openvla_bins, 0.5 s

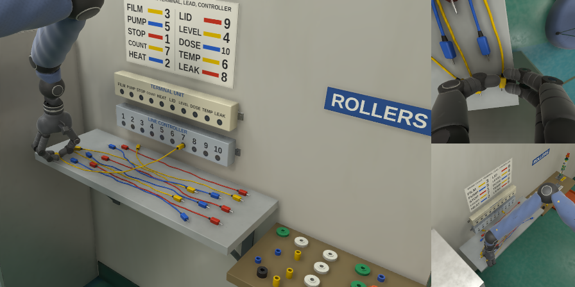R -542 45 1442, -13 85 52, -77 25 -59, 6, tips 0 -17 158, 15 9 159, -15 14 159. Base. Camera 697, 5 -90 -43

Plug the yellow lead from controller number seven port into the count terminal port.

128 128 128 128 128 128 0 128 130 127 128 126 127 128 126 128 128 128 128
